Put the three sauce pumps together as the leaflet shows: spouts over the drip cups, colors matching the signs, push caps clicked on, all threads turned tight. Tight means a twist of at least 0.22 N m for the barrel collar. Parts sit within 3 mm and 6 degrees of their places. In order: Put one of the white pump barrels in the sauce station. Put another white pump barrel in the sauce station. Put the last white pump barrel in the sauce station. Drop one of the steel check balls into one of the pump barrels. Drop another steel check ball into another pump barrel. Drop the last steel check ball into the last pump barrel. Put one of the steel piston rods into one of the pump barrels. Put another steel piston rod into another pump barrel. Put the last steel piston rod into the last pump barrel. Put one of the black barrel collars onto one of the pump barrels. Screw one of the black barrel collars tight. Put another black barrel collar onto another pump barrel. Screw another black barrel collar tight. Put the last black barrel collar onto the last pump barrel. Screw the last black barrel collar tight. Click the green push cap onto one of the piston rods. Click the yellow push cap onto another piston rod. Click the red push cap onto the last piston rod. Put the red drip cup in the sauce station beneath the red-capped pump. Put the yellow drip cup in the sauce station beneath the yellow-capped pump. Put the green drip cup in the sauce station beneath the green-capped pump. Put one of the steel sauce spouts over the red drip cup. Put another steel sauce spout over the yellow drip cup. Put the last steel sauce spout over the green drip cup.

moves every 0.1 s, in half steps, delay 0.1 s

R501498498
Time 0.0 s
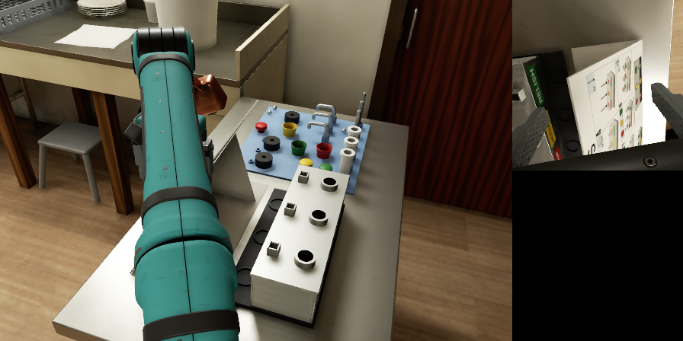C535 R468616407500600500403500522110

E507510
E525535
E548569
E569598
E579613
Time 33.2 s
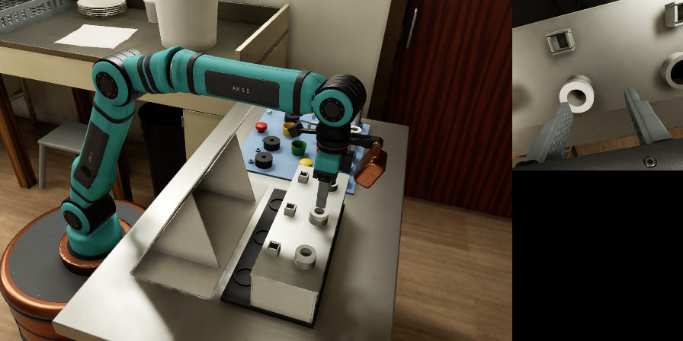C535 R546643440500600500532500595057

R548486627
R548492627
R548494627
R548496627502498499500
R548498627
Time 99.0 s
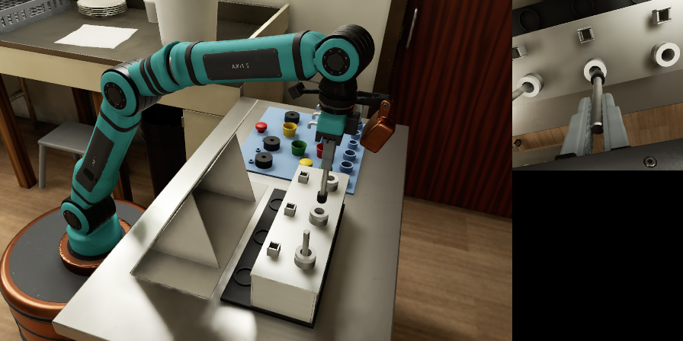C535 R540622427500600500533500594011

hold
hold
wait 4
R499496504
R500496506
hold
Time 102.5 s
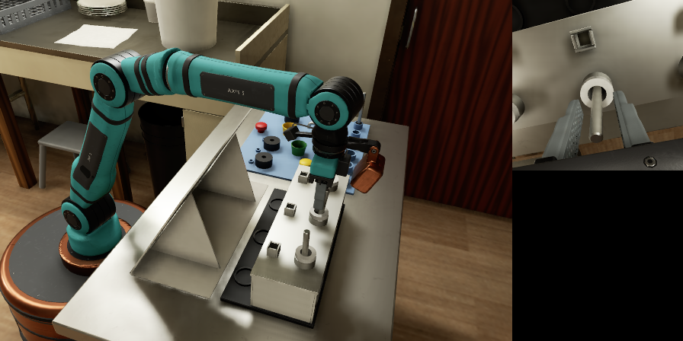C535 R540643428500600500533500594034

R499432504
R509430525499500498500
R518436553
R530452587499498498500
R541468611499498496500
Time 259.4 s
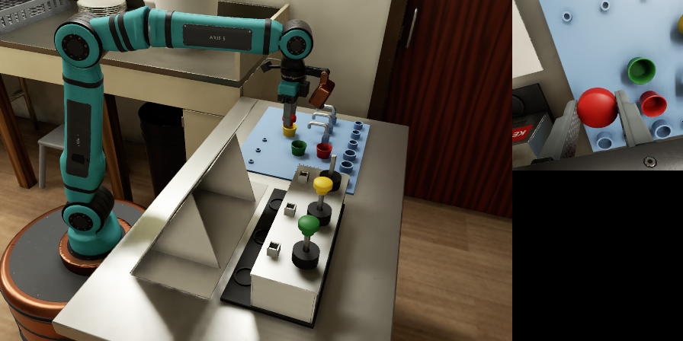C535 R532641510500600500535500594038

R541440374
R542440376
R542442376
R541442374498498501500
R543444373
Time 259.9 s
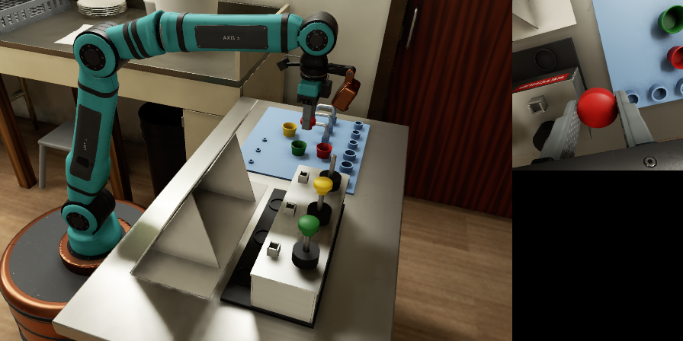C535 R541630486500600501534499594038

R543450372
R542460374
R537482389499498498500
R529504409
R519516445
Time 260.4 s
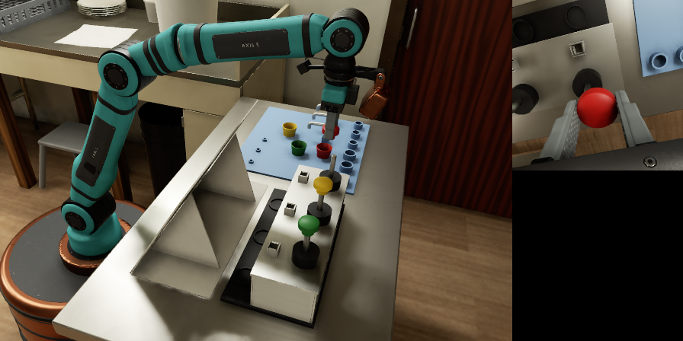C535 R550624461500600501533499594038

R508520474
R502514493498500501500
R498506501
hold
hold
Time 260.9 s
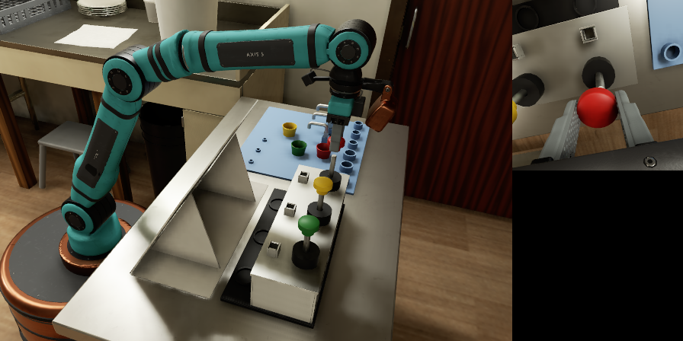C535 R551627458500600500533500594038

hold
hold
hold
R499498503
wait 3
R499506504
R500516506
R500524506
R499524504
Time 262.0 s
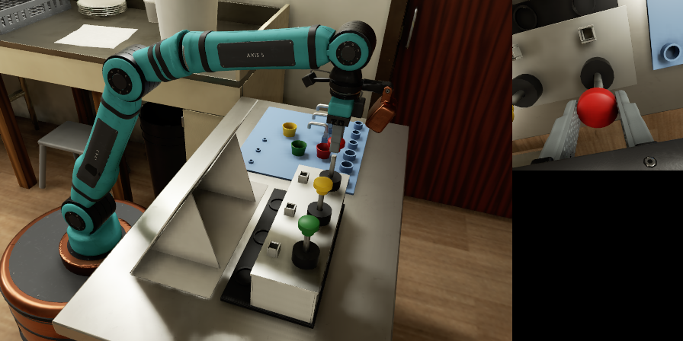C535 R551629459500600500533500594038

R498524501
R497522499
R497524499
R497524499
R497522499
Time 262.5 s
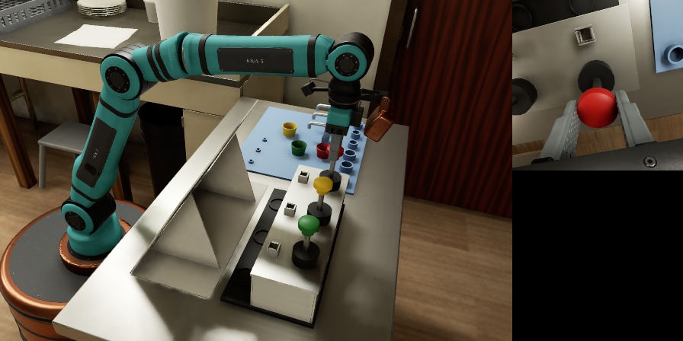C535 R551634458500600500533500594038

R497524499
hold
hold
hold
R503510501
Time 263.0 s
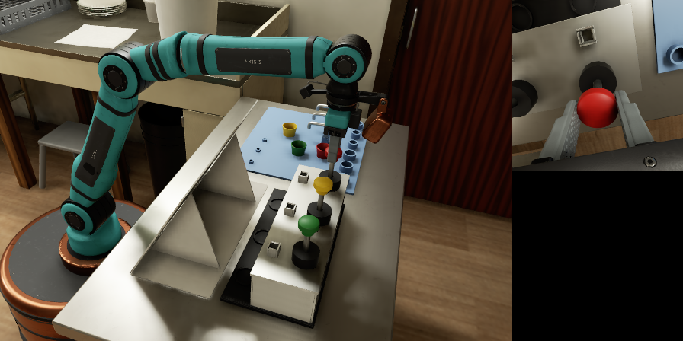C535 R551634458501600499533501594038

R501496502
R500474500
R498450501
R496432501
R496434501
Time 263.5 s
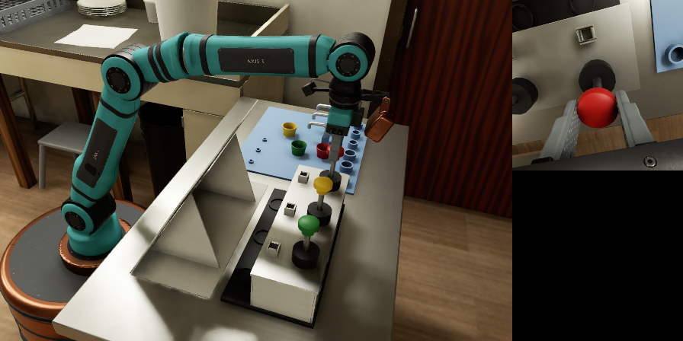C535 R551630458500600500533500594038

R496448501
R498464501
R496478501
hold
hold
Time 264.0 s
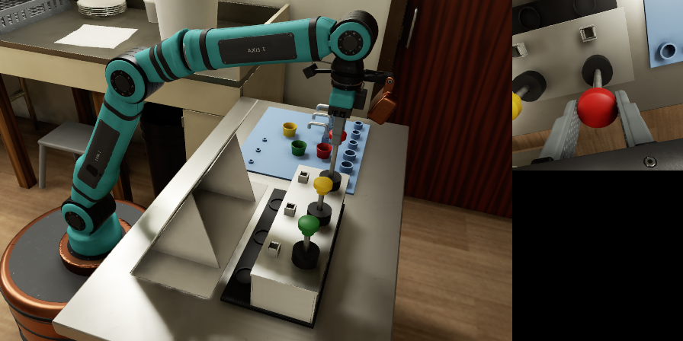C535 R551622458500600500533500594038

R497504503
R499520503
R499542503499500498500
R499554503
R495550504
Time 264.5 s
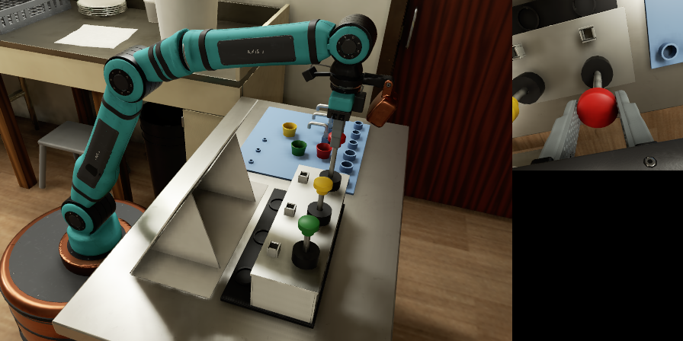C535 R551627458500600500533500594038

R495538504497500499500
R496526501
R498514501499500498500
hold
hold
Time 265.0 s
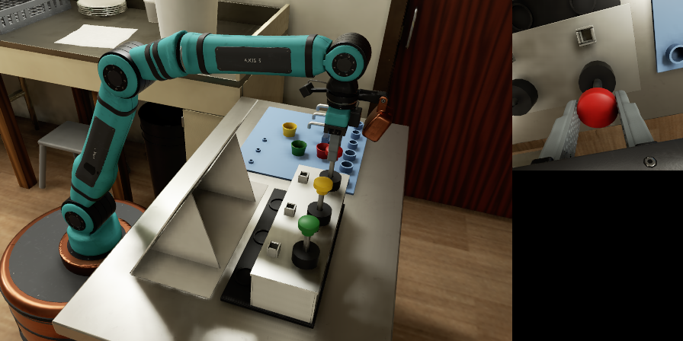C535 R551634458501600499533501594038

hold
E500501
E500512
E500526
E500532
hold
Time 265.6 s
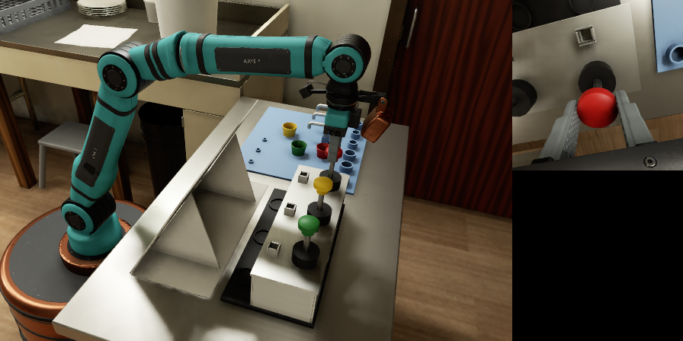C535 R551634458502600499533501594038

hold
hold
hold
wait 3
R498498501500500500518
hold
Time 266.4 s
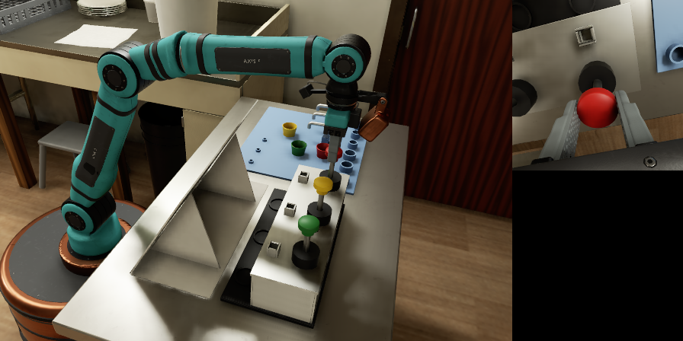C535 R551634458502600499533501594042

hold
hold
R499494503
R499486503
R498478501
R498468501
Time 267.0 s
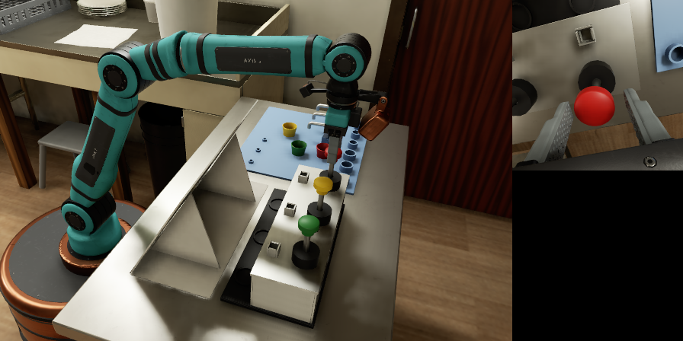C535 R551633458502600499533501594056

R498462507
R500458523499496498500
R504458547499490498500
R507470582499482498500
R512488610499476498500
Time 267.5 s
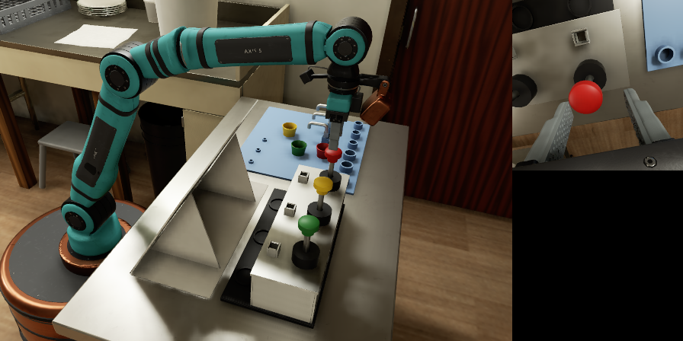C535 R552625465502600499528501596056

R513514623499472496500
R514534627499470496509
R513552624501468496500
R516562621501468496500
R515568617502468496500
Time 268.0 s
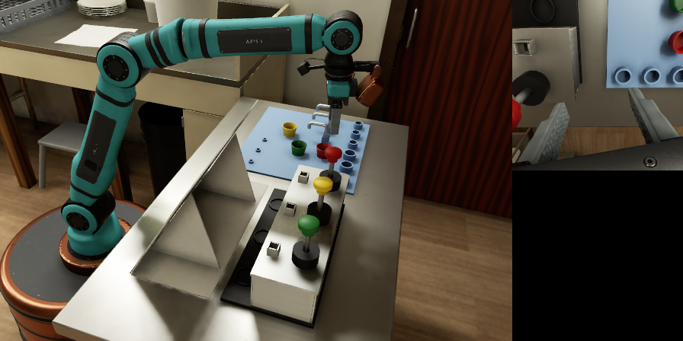C535 R555633491505600499506501600065

R515572615502470494500
R514574614502470494500
R513574610502470494500
R514578609502468496500
R514584604502470496500
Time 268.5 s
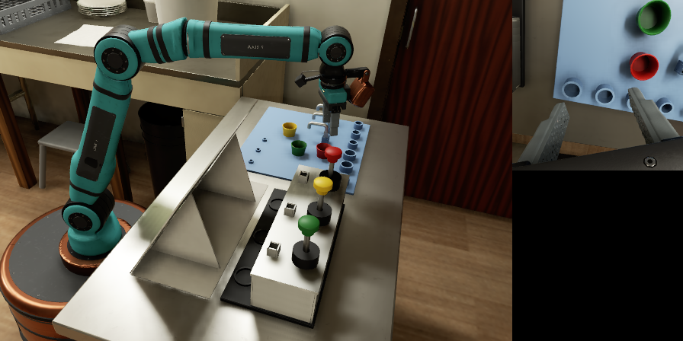C535 R559649515508600501484501599065

R513588595503472496500
R509586582503478497500
R506572557501484496500
R503554534
R500528515501496498500
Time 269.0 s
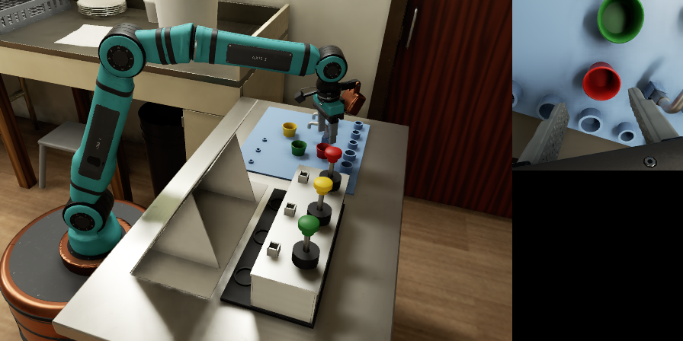C535 R561667532510599503468501595065

R499510504
hold
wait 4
R497496497
R497496495
hold
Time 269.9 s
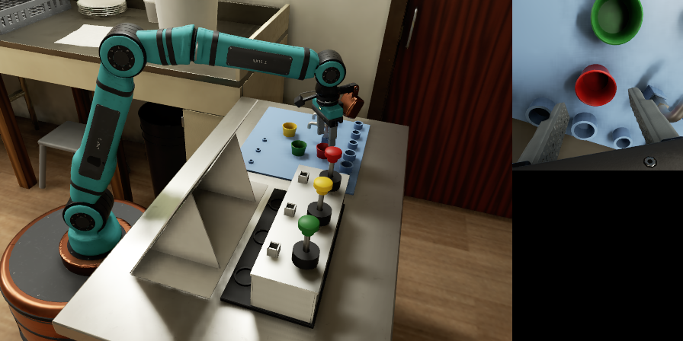C535 R561668532510599503468501595065

hold
hold
R496516499
R496536499
R496548499
R498546499
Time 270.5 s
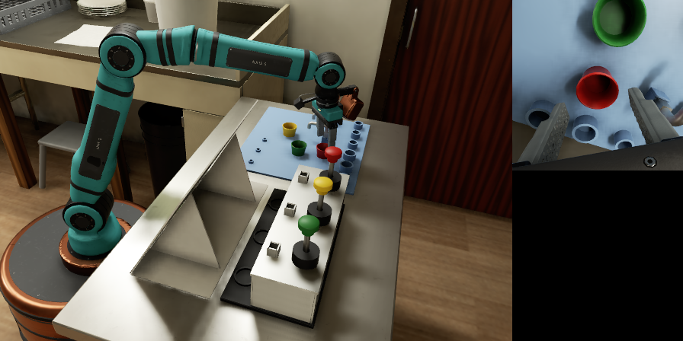C535 R561672531510599503468500595065

R496530499
hold
hold
R498496499500500500479
hold
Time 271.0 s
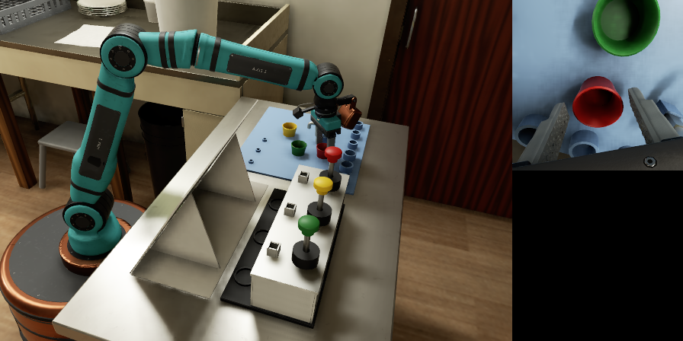C535 R561677531510599503468501595065

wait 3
R498498499500500500494
hold
hold
R496480499
R496460494
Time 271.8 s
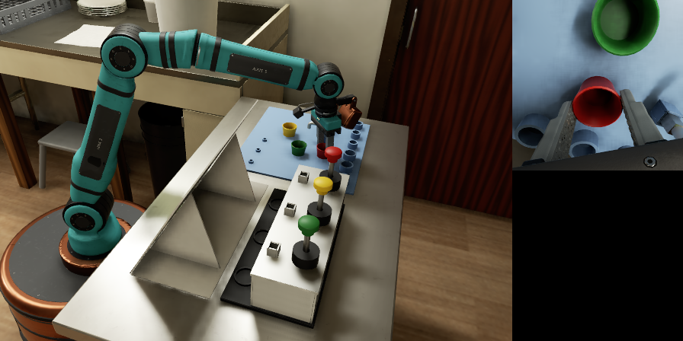C535 R561677532510599503468501595048

R486426480503496499500
R477400463502492501500
R466386444500488500500
R460382433500488500500
R454386425500486500500
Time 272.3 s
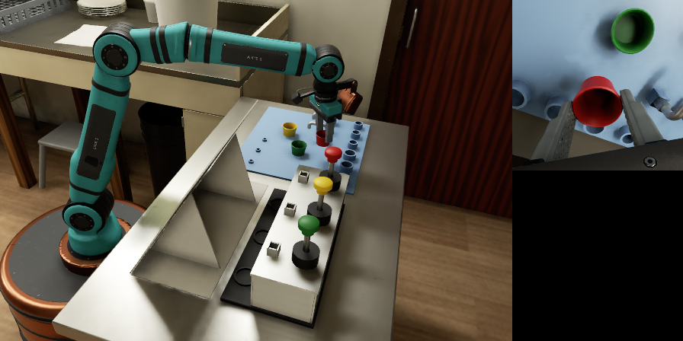C535 R557658524510599504463500593048

R450388420500486500500
R450390418500484500500
R450390416500484500500
R449392416499484502500
R449394416499484502500
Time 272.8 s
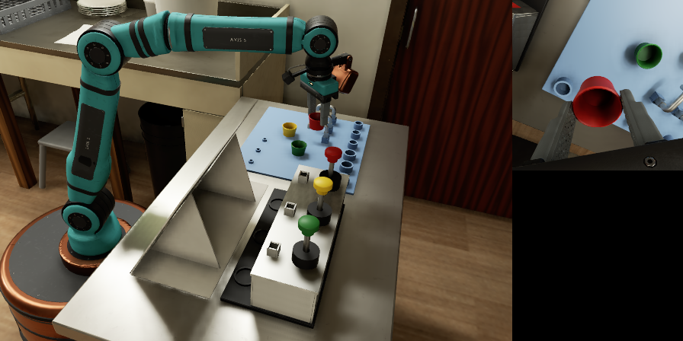C535 R546632505509599506451500587048

R450394416499484502500
R449392416500484500500
R449392415498484499500
R448394417498484499500
R448396419499484502500
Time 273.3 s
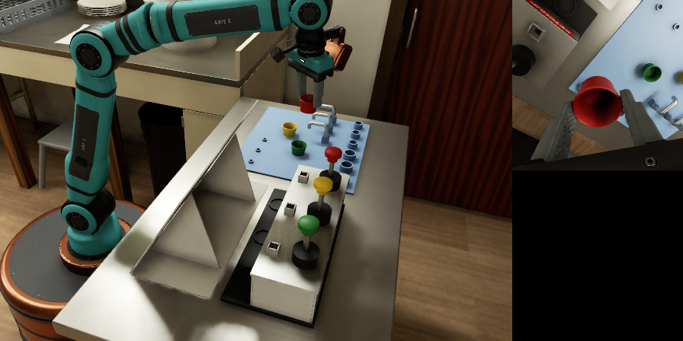C535 R536612488509599506442500582048

R452400422499486502500
R461418436499488502500
R472442455500492500500
R483468476
R492484488500498500500
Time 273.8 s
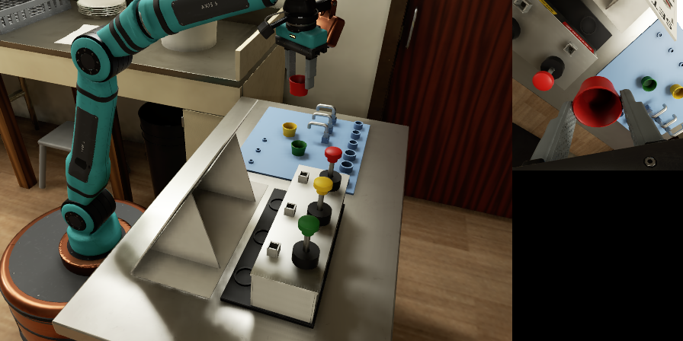C535 R529596476508599507436500577048

hold
hold
R497498503
hold
hold
hold
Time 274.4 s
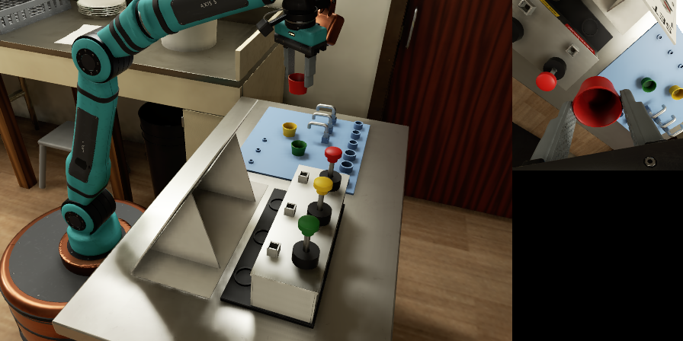C535 R529596476508599507436500576048

R499498504
hold
hold
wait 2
B500498500
B500493501
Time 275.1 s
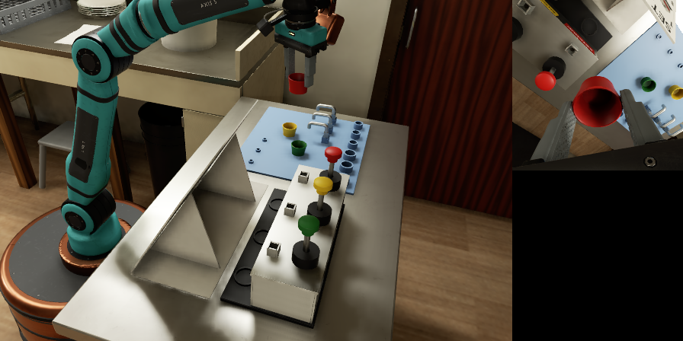C535 R529596476508599507436500576048

B499485502
B498477502
B498470502
B498463503
B498455504
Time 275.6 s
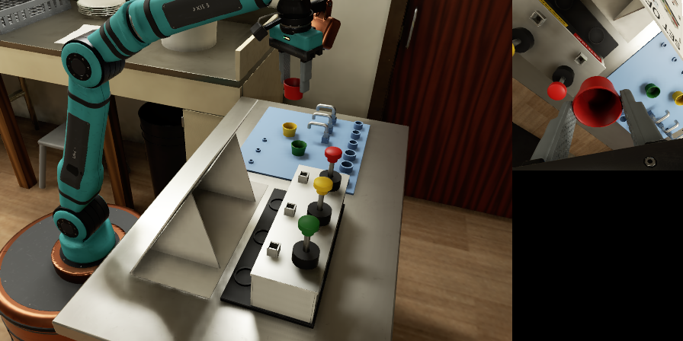C535 R524596465508599507435500576048

B497449505
B497444505
B496440505
B496435506
B496432506
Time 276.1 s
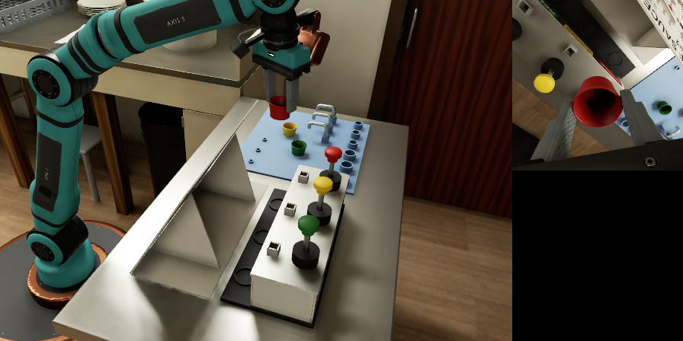C535 R514596440508599507433500575048

B497430506
B496429507
B496428507
B496428506
R497498500 B496429506
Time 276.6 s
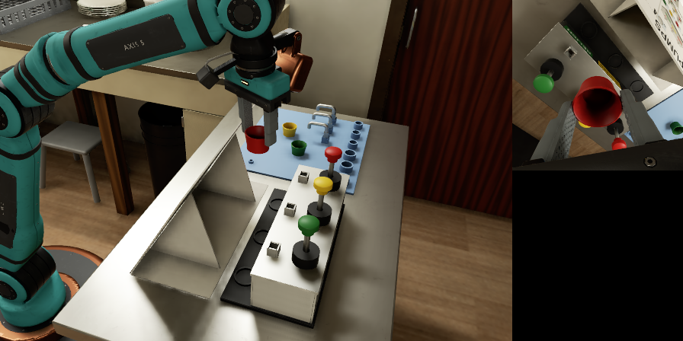C535 R503596407508599507432500573048

B496432506
B497435506
B497439505
B497443505
B497449505
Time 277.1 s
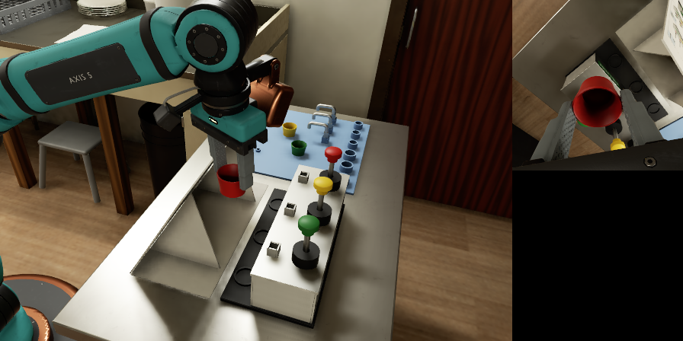C535 R493596378508599508430500572048

B497455504
B497461503
B498468503
B499476502
B499484501
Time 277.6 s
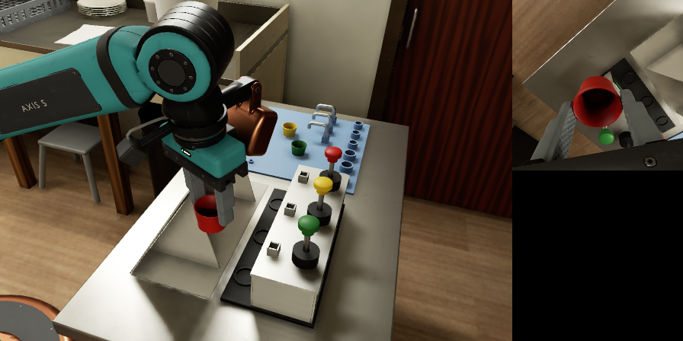C535 R488596362508599508429500571048

B500492501
B500496503
B501495507
B502489514
B504482522
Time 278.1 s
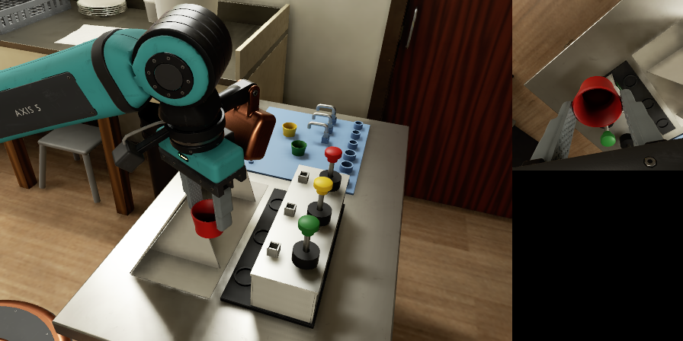C535 R488596362508599508428500569048

B505476529
B506470535
B508465542
B509460548
B511455554
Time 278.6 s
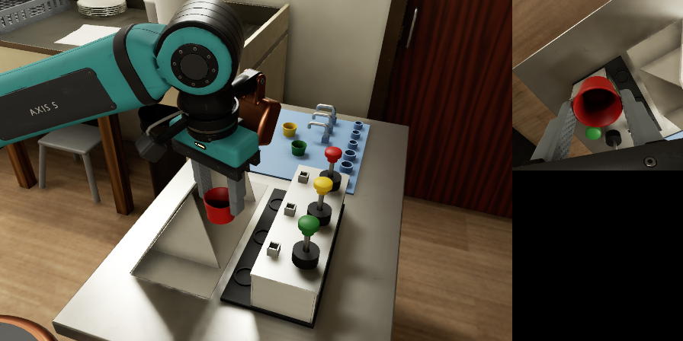C535 R493596372506599509418500557048

B512450560
B513446565
B514443569
B515440573
B516436577
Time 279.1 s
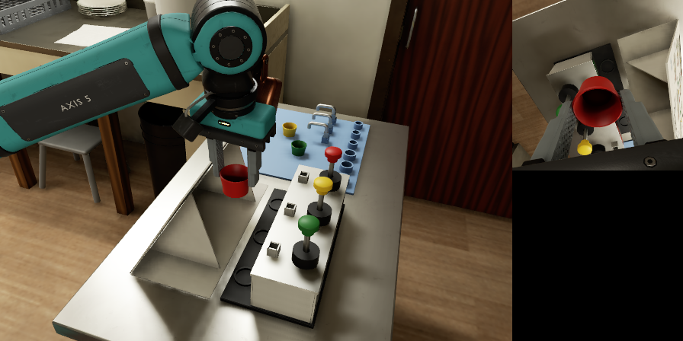C535 R497596389504599510406500534048

B517434580
B517432582
B518431583
B518430584
B518430585
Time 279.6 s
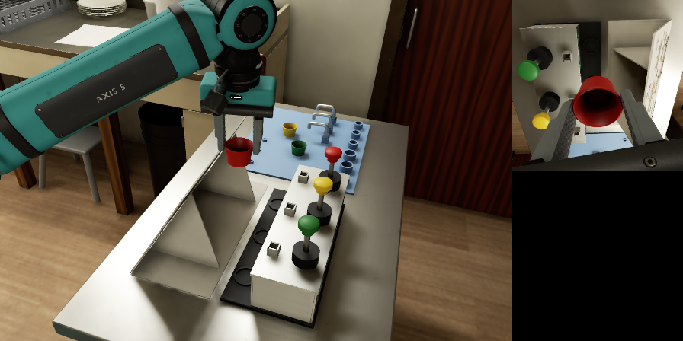C535 R496596408501599511400500506048

B518431585
B518431584
B518432582
B517434580
B517436577
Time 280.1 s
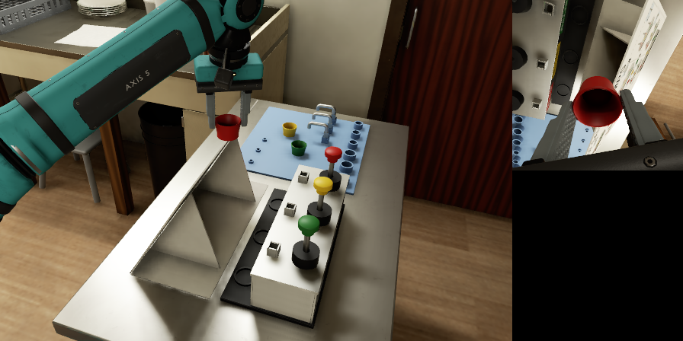C535 R489596428497599510403500475048

B516439574
B514442570
B513446566
B512449561
B511454556
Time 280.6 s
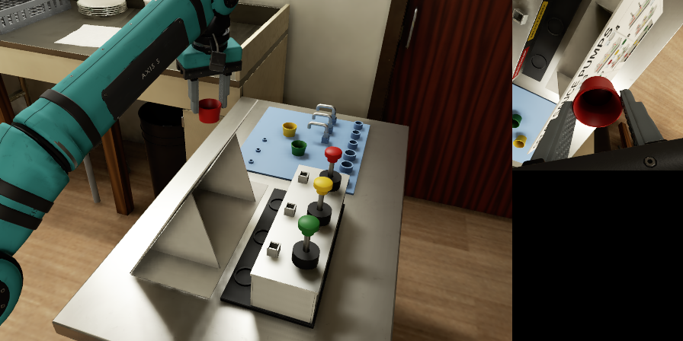C535 R478596444495599509414500449048

B509459550
B508464544
B507469537
B506474530
B504480523
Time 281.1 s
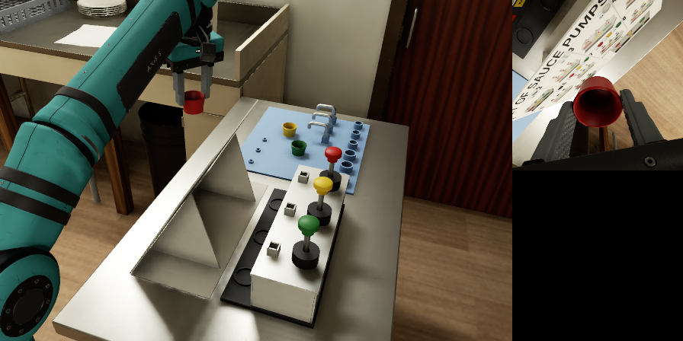C535 R471596450493599509421500438048

B502486516
B501493509
hold
hold
hold
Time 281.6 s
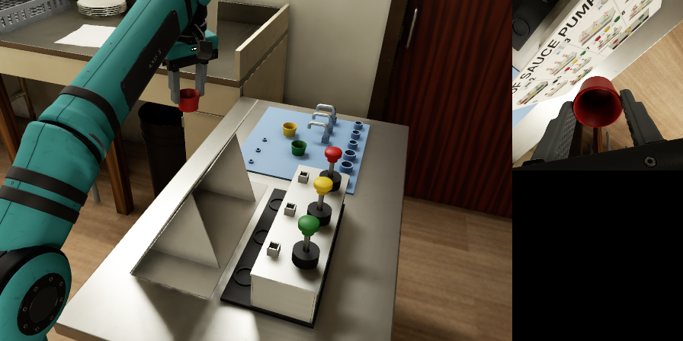C535 R469596452493599508423500436048

hold
R514502499502496501500
R533508501503492503500
R566518503506484505500
R593526506509478508500
R615534507512472511500
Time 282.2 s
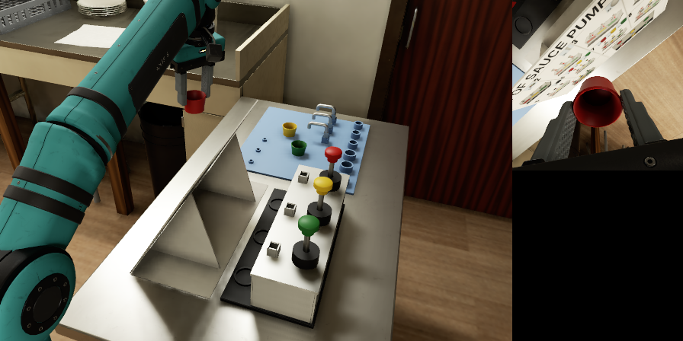C535 R475598452491599510427500431048

R622540510511470511500
R620550511512468513500
R613560512510468512500
R601576516508468514500
R587590520508468514500
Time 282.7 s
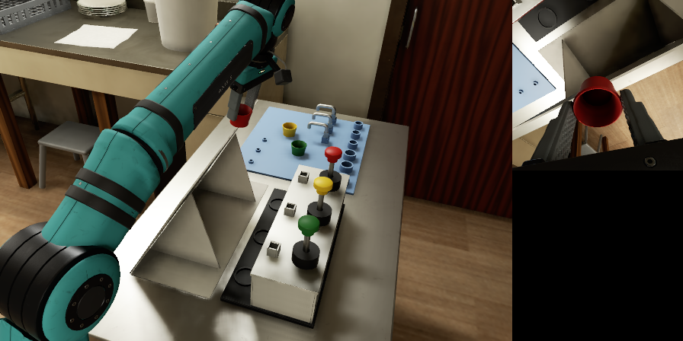C535 R500609455478597515445500417048

R569604523509470514500
R554616522508474514500
R536622518506482513500
R525628515505490511500
R514630512503498507500
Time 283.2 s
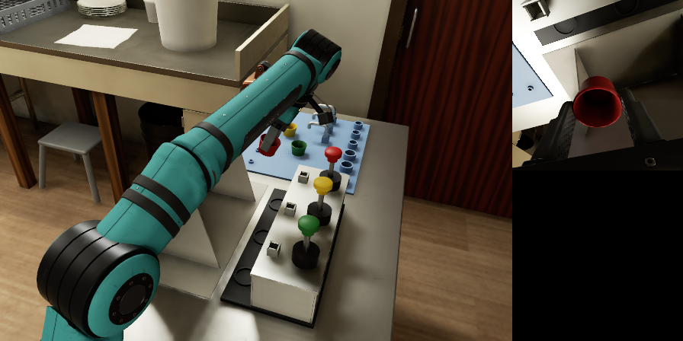C535 R514635460465592514462500407048

R507630512501504502500
R507628517496508491500
R509620522491512478500
R518600527487514469500
R524576529485514463500
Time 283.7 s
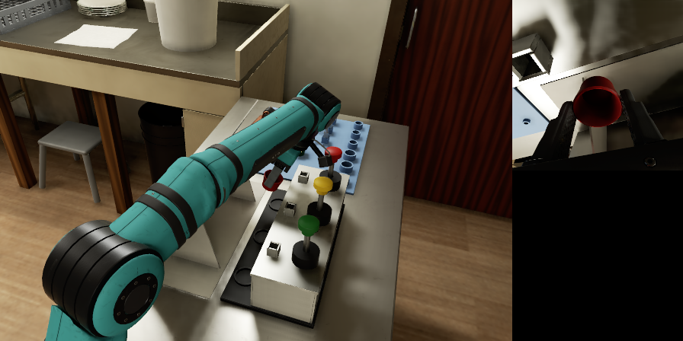C535 R517662464472595512457499410048

R527554525485512465500
R523538520487508471500
R517520511
hold
hold
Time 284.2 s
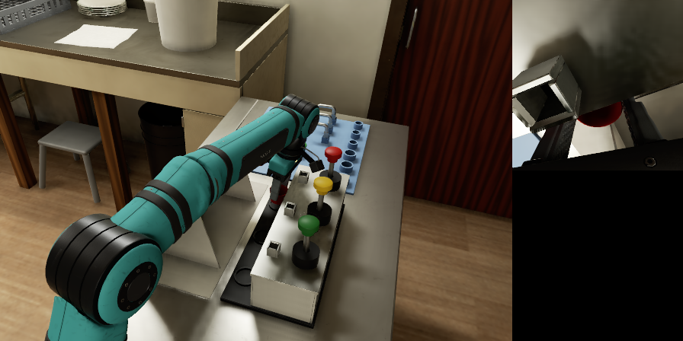C535 R522671468490599506452500412048

hold
R497498499
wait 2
R496506497
R496514497
R497518499
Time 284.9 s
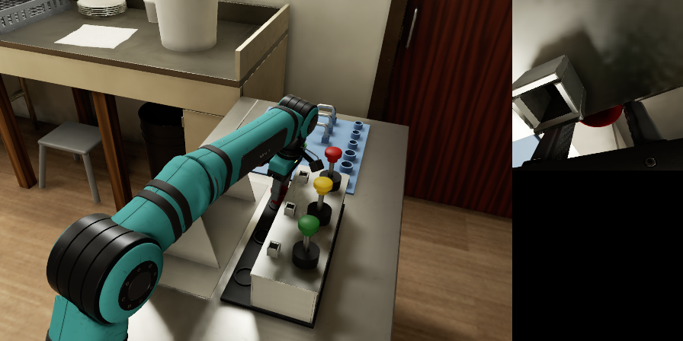C535 R522672468491599506452500412048

R497518499
R497514499
R497512499
hold
R499502498
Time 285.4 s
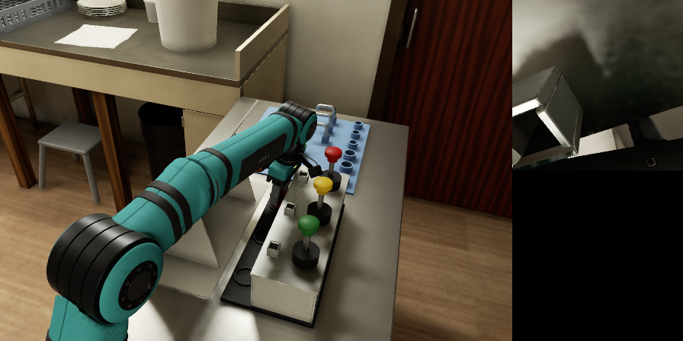C535 R522676468491599506452500412048

hold
hold
R497500499500502500517
hold
hold
hold
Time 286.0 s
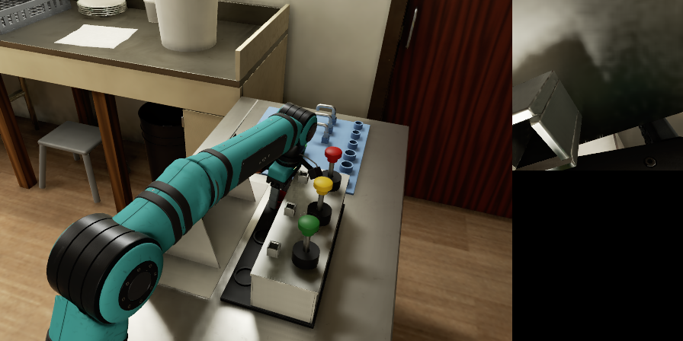C535 R522676468491599506451501413065

R499488498
R499476498
R493460495502498503500
R482450489507496512500
R473440481511492524500
